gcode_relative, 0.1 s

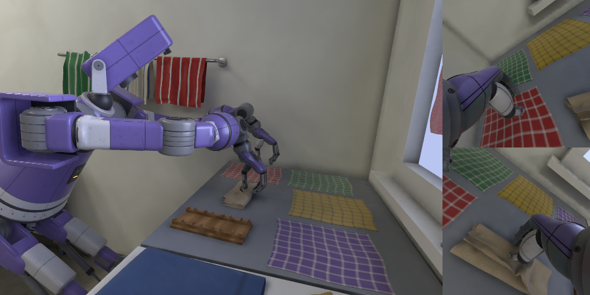R 600 155 810, -17 8 -98, 97 -15 -18, 18, tips 15 31 124, 21 63 126, 4 64 125, -12 64 121. L 655 354 863, 0 0 -100, -100 -2 0, 30, tips 15 -24 124, 21 -69 126, 4 -69 125, -13 -69 122. Base. Camera 593 -818 1157, -11 97 -21, 99 12 6

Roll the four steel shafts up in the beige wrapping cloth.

T1 G91 G1 X-3.2 Y0.3 Z0.3 A0.1 B0.3 C0.0 S17.9
T2 G91 G1 X0.0 Y0.0 Z0.0 A0.0 B0.0 C0.0 S30.0
